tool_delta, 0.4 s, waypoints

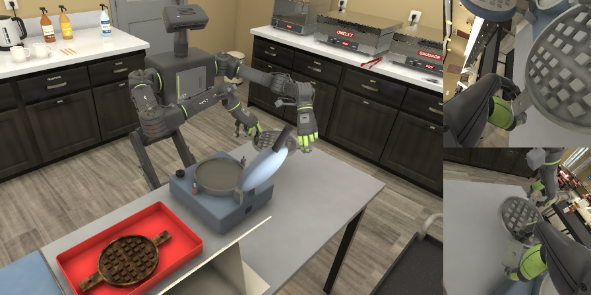R 134 714 1137, 0 100 1, 97 0 -25, 59, tips 15 9 125, 24 82 125, 6 83 125, -10 43 56, -22 42 51. L 369 716 1075, 33 94 -8, 25 0 97, 31, tips 15 -24 124, 23 -70 125, 7 -70 125, -10 -43 56, -22 -42 51. Base. Camera 877, 2 56 83, 100 -4 0

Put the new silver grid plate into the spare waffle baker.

R377453472500500448485t501512500i500493499m500493499r500499500l500500500 L557482450480499450485t499489498i499504499m500505499r500500500l500500500 B500500500
